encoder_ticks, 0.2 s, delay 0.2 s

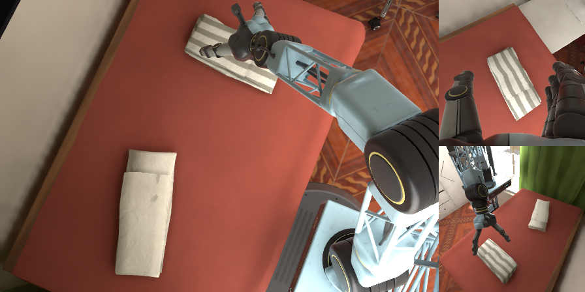R joints 49 16 7 125 -145 -4 -132, 559 -437 206, 48 -35 -81, -57 -82 2, 152, tips 0 -92 176, 30 90 178, 0 90 178, -30 90 178. Torso joints 528. Camera 396 57 1389, 7 -16 -98, -92 -38 0
2601,2230,2123,3473,394,2007,541,152,0,-92,176,30,90,178,0,90,178,-30,90,178,528

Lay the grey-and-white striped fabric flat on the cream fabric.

2774,2259,2282,3462,383,1983,428,152,0,-92,176,30,90,178,0,90,178,-30,90,178,528
